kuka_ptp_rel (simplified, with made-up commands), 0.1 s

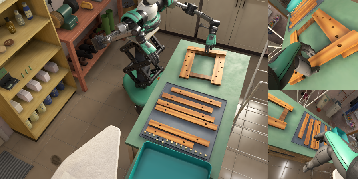R joints 106 110 -67 130 -85 82 -158, 346 -398 271, 0 0 -100, 100 0 0, 96, tips 15 -12 123, 21 106 124, 4 106 125, -13 107 122, -28 104 102. L joints 56 41 -46 88 83 -73 -40, 541 139 38, 1 -1 -100, -32 95 -1, 35, tips 16 -22 124, 24 -71 125, 7 -71 125, -10 -43 56, -22 -42 51. Torso joints 263. Base. Camera 1056 -1422 1449, -42 48 -77, 80 60 -6

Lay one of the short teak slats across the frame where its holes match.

R: PTP_REL {A1 -0.02, A2 -0.07, A3 0.00, A4 -0.02, A5 -0.03, A6 0.01, A7 0.04}
L: PTP_REL {A1 -0.14, A2 -0.02, A3 -0.01, A4 -0.12, A5 -0.02, A6 0.13, A7 -0.17}
L: GRIP(19.9)
